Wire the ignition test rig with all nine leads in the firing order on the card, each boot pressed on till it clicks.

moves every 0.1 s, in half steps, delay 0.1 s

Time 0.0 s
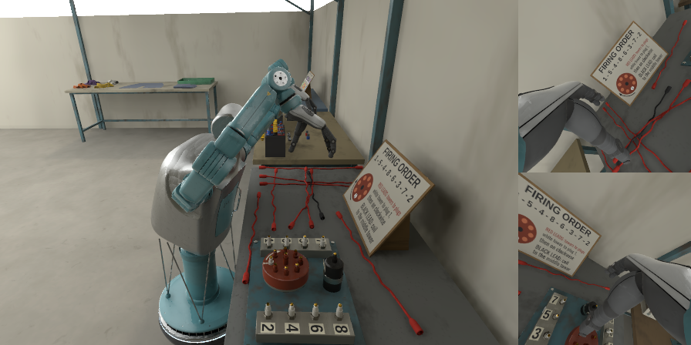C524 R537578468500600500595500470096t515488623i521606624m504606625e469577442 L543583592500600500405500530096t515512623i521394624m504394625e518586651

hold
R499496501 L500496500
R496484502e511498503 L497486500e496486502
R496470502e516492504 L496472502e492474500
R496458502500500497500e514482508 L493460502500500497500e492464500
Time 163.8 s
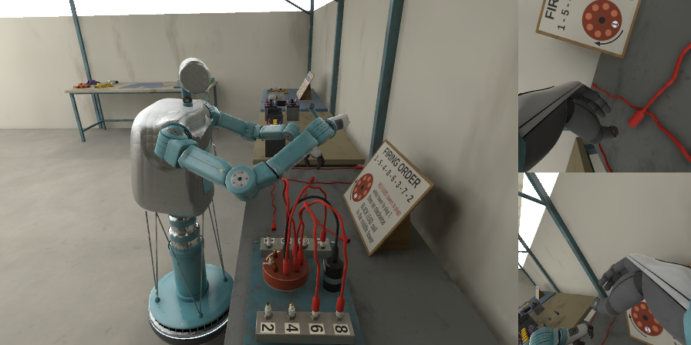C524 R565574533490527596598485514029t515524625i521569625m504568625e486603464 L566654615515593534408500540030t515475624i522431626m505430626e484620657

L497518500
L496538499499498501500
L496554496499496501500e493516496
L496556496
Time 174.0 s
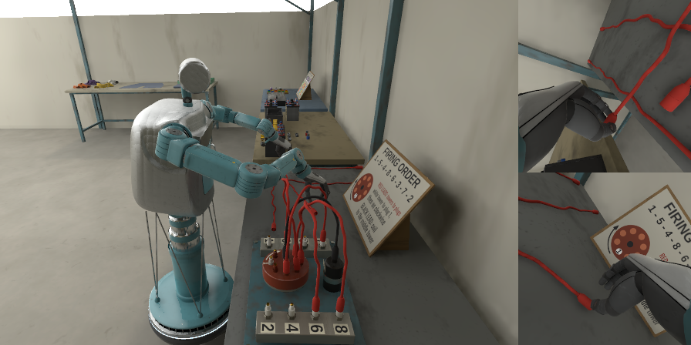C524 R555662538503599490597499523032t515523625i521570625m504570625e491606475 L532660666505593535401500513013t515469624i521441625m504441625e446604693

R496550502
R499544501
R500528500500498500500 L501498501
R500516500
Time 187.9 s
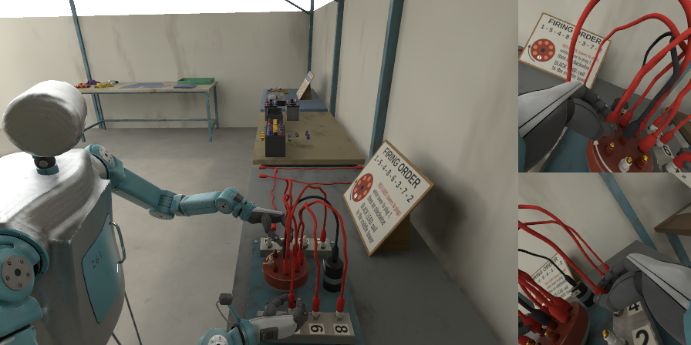C524 R517649394538516591593500462012t515534624i521561625m504562625e424646310 L517641444541547422411499454011t516468624i521440625m505443625e411640498

R499510501499500499500t502523491i499484494m501492496 L500508500501500499500t501479492i499516493
R499516501497500497500t503525490i499483494m501491496 L500516500503500497500t501477491i499518493m500505498
R500524500497500494500 L500524500503500494500
R500530500496500493500 L500532500503500494500
R500534500496502496500i499482493 L501532499504500496500i497519492
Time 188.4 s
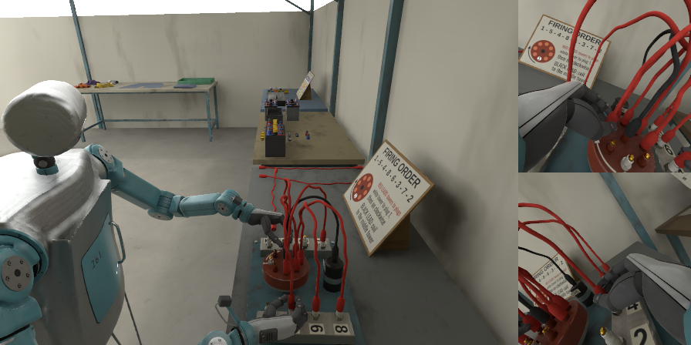C524 R517650394538515591593495462012t517535624i521562626m505562624e422648313 L516643444542546422411503454011t518467624i523440625m505443625e409641498

R500536500496502499500t500524490 L503534500506500497500
hold
Rt500524490m499492497
L504524498t497478491
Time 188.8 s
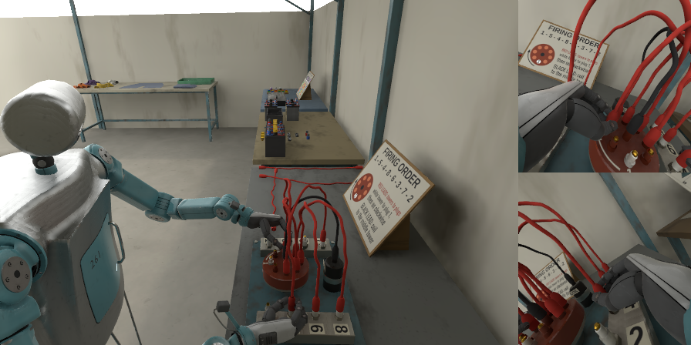C524 R517652394539515591592492462012t519536624i522563626m505562625e420650316 L516645444544545423411508454010t519467624i522440625m504443625e408642497

Lt499477491i498517493m500506497
R501522501 L504522498
R501512501 L504512498
R501502501e511488483 L504502498
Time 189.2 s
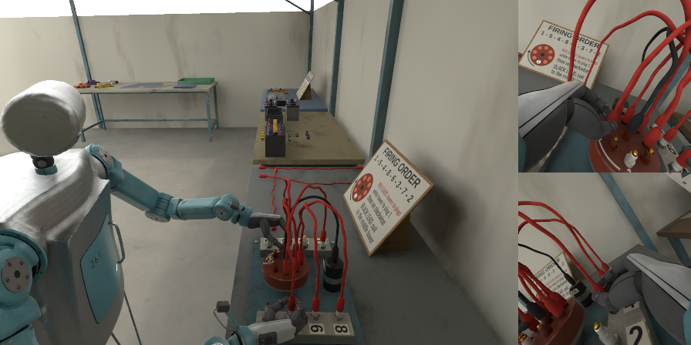C524 R517652394539515591592492462012t520536624i522563626m504562625e420650315 L516645444544546423411508454010t519467624i521440625m504443624e408642497

R501496501 L504498498
R501496501 L504496498
R501496501 L503496500
hold
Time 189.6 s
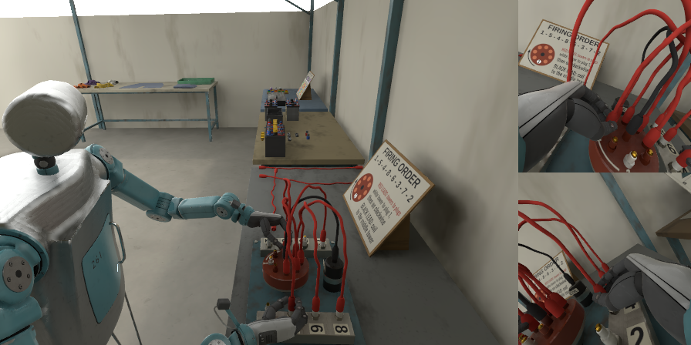C524 R517652394539516591592493462012t518536624i521563626m504562625e422648313 L516644444543547423411506454010t518467624i521440625m504443624e409642497

hold
R501500501t501512496i500490497m501496499 L501500501t501488496i500509497m500503498
Rt501500500i501500500m500499500 Lt501500500i501500500m500501500
Rt500499500i500501500m500501500 L501502501t500501500i500499500m500499500
R499500501t500499500i499502500m500502500 L500500503t500501500i499498500m500498500
R497500497t500499500i499502500m500503500 L497498506t500501500i499498500m500497500
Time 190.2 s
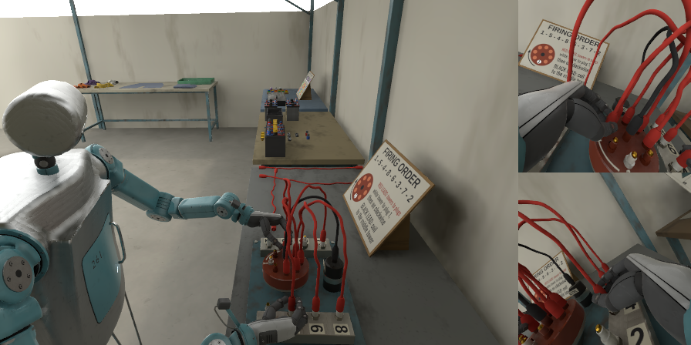C524 R517651394539516591592493462015t517533624i521564626m504563625e422648313 L516644444543547423411506454014t518470624i521438626m504443624e408642498

R495498487t500498500i500503500m500503500 L493496513t500502500i500497500m500496500e493494516
R489492476t499493500i500506499m500506500 L489492523t499507500i500494500m500491501e489490526
R488486469t499493500i500504499m500504500 L484488532t498505500m500491501e484488532
R488474469t499495500i500502499 L478484540i500496500e476484537
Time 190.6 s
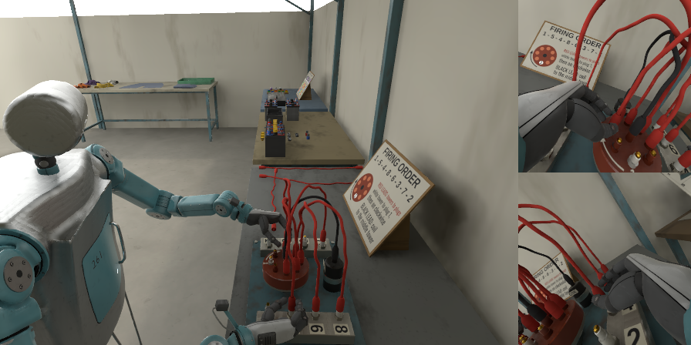C524 R515650391539516591592493462025t517529624i521569626m504568625e420647308 L515643448543547423411506454024t517474624i520434626m504436625e406640502

R491458475t499497500 L474478547e473478543
R493434485i500499500 L472466553e473470549
R497412494t499499500 L473454552t499500500i501500500e476464552
R499400499 L481432537
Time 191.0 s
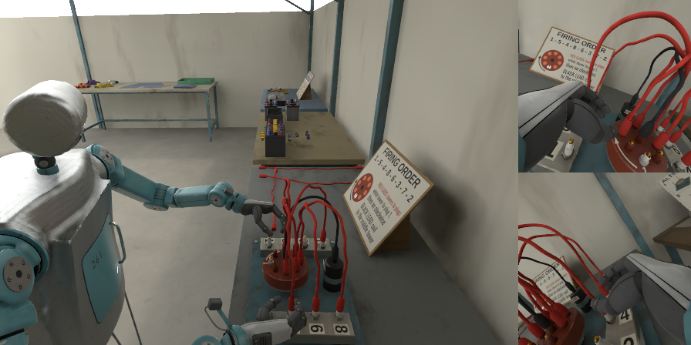C524 R514639386539516591592493462029t516525624i521569625m504569625e424639300 L509637458543547423412506454029t516475624i521431626m504431625e401634512

R500396500 L491414521
R500394500e546442475 L497400509
R500394500e548440479 L500394503
R500394500e545442485 L500392500
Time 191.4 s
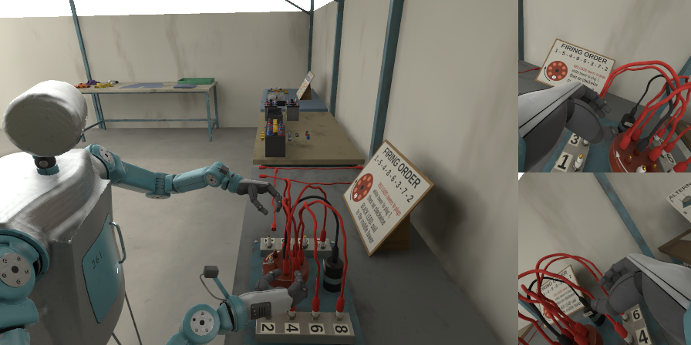C524 R514617386539516591592493461029t515525624i521569625m504569625e434627294 L507618462543547423411506454029t515475624i521431626m504431625e405626517

R500394500e542446490 L500392500
R500394500e541444495 L500390500
R500396500e541444497 L500392500
R501398501 L500396500
